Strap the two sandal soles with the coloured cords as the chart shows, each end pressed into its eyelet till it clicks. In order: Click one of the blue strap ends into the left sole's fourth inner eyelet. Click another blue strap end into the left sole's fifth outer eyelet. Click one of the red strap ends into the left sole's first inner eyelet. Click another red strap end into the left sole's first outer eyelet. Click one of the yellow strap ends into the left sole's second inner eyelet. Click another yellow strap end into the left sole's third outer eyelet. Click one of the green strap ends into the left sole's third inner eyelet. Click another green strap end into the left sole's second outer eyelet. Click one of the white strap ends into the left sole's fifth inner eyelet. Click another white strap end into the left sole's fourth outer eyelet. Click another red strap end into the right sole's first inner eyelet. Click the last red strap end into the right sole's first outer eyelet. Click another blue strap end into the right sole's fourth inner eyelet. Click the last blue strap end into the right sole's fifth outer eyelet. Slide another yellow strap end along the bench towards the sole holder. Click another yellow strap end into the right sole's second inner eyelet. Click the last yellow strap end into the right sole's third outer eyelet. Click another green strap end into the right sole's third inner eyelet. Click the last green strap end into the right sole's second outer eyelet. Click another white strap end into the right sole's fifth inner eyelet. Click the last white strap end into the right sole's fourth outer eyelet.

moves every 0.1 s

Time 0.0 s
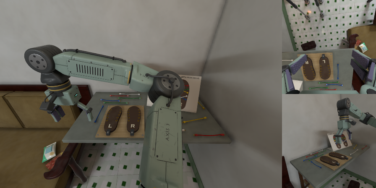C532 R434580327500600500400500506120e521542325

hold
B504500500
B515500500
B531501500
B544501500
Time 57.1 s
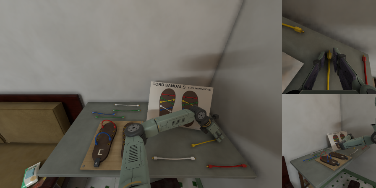C532 R622644355568572491524466409023e495611331

hold
R501501500500500500477
hold
hold
hold
hold
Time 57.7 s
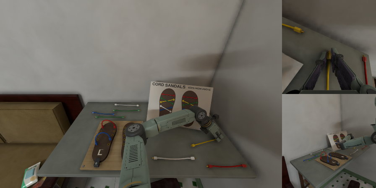C532 R622644355568572491524466409013e495611331

hold
hold
hold
hold
hold
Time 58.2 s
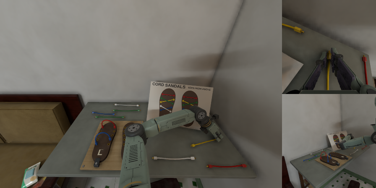C532 R622645355568572491524466409012e495611331

R499498500
R497495500
R491491500
R485488500500501501500
R477485501501501503500
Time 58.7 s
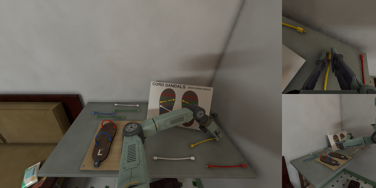C532 R618641355568573490523466409012e492610331

R469481502502502505500
R460477502502502507500
R453476502502503509500
R448475502502503509500
R446475502502503509500
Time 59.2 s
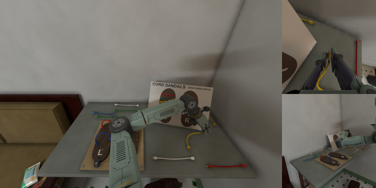C532 R596629355558581492524473407012e477599330

R445476503502503509500e470481493
R445476503502503509500
R443475503502503509500
R445475502502503509500
R445476502502503509500
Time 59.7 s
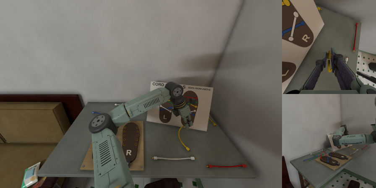C532 R569617356546588493523481405012e460588325

R444475503502504509500
R445475503501504509500
R445476503501503509500
R444475503501503509500
R444475502501503509500e478473480
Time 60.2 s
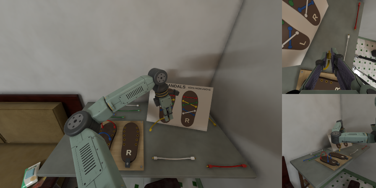C532 R536602357530595494520488403012e446577315

R444477503502503509500e477461474
R444480503502503509500e478454469
R442483503501503509500e480455466
R443486502501503509500e484470471
R442490503501503509500e486486476
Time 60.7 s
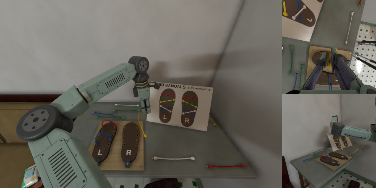C532 R508593358515599496516493402012e435557299

R442494503501503509500e487491477
R440497503501503509500e488482472
R440498503501503509500e489482472
R440499503501503509500
R439500503501503509500
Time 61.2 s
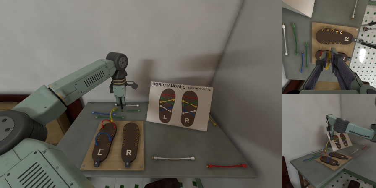C532 R472590359498600497511498401012e429551286

R440501503501503509500
R440501503501503509500
R442501503501503509500
R442502503501503509500
R442506503501503510500
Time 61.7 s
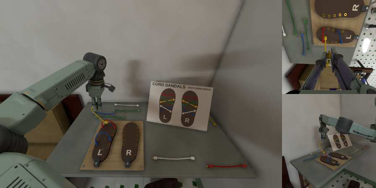C532 R440591360483598499505500400012e425551277

R444510503501503510500
R444516503500504509500
R448520503500503509500
R455525503501503509500
R466527502501503509500
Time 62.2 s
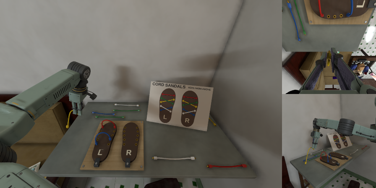C532 R411600361467594500499500400012e422554272

R479527502501503508500
R494524502501502506500
R510521502500501504500
R523518501
R536515500
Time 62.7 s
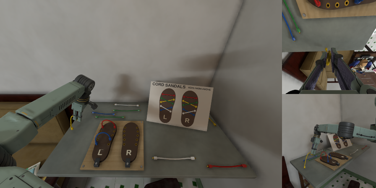C532 R410612362458591501496500400012e420558272

R546514500
R549514500500500499500
R550515500e504508516
R550516500
R547517500
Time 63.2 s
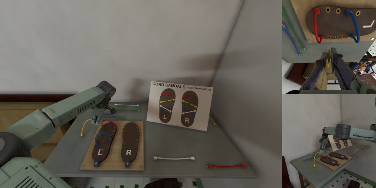C532 R436620362458591502496500400012e422561279

R544518500
R538519499
R531518499
R526517500e507502514
R518513500e507494510
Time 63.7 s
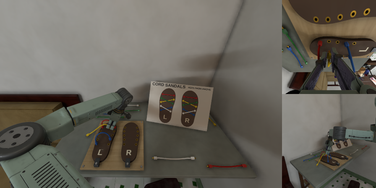C532 R455630362458591502496500400012e427564289

R511509500e506493507
R506507500
R502505500
R501502500
hold
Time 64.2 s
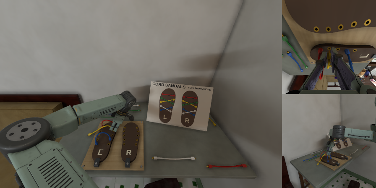C532 R458634362458591502496500400012e428563291

hold
hold
R500501500501500500500
R499504500502500500500
R499505500502500500500
R499504500
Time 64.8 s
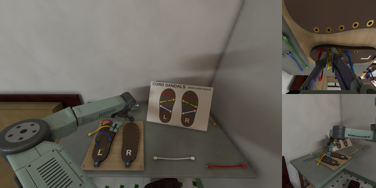C532 R458635362458591504496502400012e428563291

R500504499
R500505499
R501504500
R503504500
R505504500
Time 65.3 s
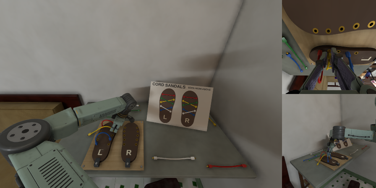C532 R459636362458591504496502400012e428564291

R506503500
R507503500
R508503500
R507504500
hold
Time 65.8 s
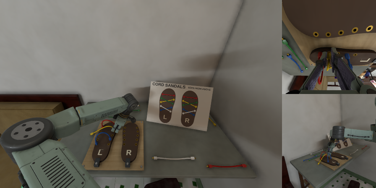C532 R461636362457590504496502400012e429564293

R503505500
R502506501
R501507501
R501508501
R501509501
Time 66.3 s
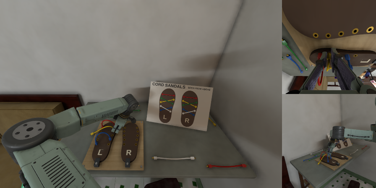C532 R461637362457590504496502400012e429564293

R501510501
hold
hold
R500504501
R500502501
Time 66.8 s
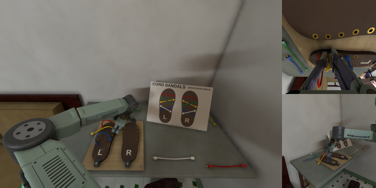C532 R461638362457590503496502400012e429565293

R500500501
R500498501501500499510
R500498501501500499508
R500498501500500500500
hold
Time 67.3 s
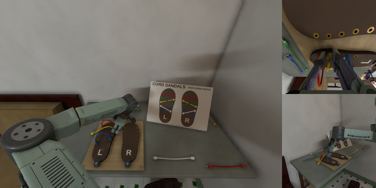C532 R461637362458591504496503400020e428564292

hold
R503498499
R507494499
R512487499
R514482499501498500503
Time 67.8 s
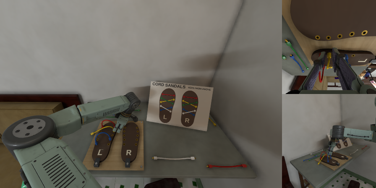C532 R465633361458591504497503400020e429563293

R511481499506489499500
R507481499511478499500
R500483499514472498500
R495485499515469498500
R492485499516468498500e495499492
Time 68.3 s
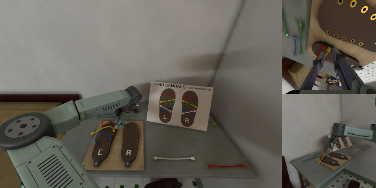C532 R466625361458591506535522409023e430559292

R491485500516468498500
R491487500516467497500
R490489499516467497500
R488493499516468498500
R486496499516468498500
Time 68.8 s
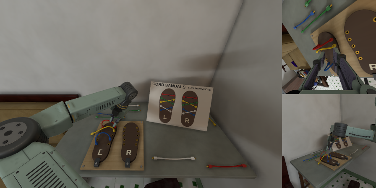C532 R460618360458590508583542462023e427558288

R485498499516469497500
R483499500516468497500e492508489
R482500499516468497500e494500488
R483501499516468496500e496490486
R483500499517467496500e496492486
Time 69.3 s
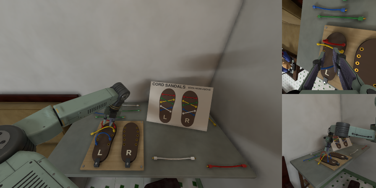C532 R451618360458590510588538528023e424558281

R484500499516468496500e495502489
R483500499516468496500
R483500499516469496500
R483500499517468496500
R484501499516468496500
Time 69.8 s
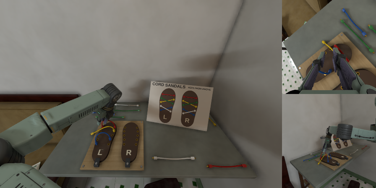C532 R442618359458590513555514582023e421560274

R485503499516468496500
R486506499516468495500
R487509499516468495500
R489511500516469495500
R490513500516468495500
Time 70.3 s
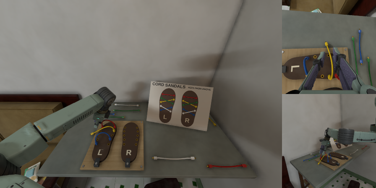C532 R435622359458590515498483599023e418567270

R490515499515470495500
R491517500512477496500
R493518501508485497500
R495515501504493499500
R497512500501498500500
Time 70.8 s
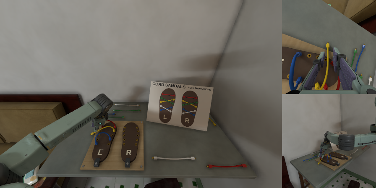C532 R431631359458589516468469589023e416575268

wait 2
R500500500
hold
R499501500
R496503500
R491507499
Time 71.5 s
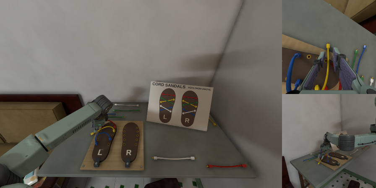C532 R430632359458589516468469589023e416576268

R485512498
R482516498
R485517500
R490516501
R495513502
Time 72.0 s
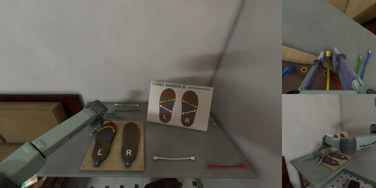C532 R423639358458589516468469589023e415580265

R497510502
R498506502
R499504501
hold
hold
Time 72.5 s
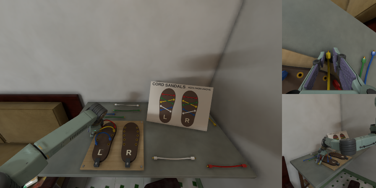C532 R421643359458589516468469589023e415582265

R500500500500500500477
hold
hold
hold
hold
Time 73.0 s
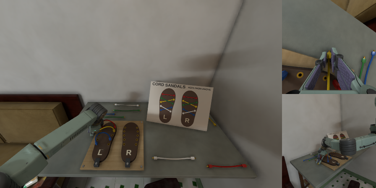C532 R421643359458589516468469589012e415582265

hold
hold
hold
hold
hold
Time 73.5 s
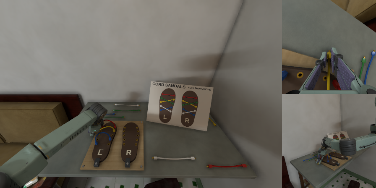C532 R421643359458589516468469589012e415582265

R501497500
R503493500500500499500
R504487500499502496500
R505483499497504492500
R506482498495506486500
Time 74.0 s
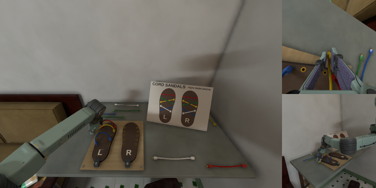C532 R423639359462591516468471590012e415580264

R506482497494509482500
R506484496494510480500
R507487496494510480500
R509491494495510479500
R510495493496510480500e500515499
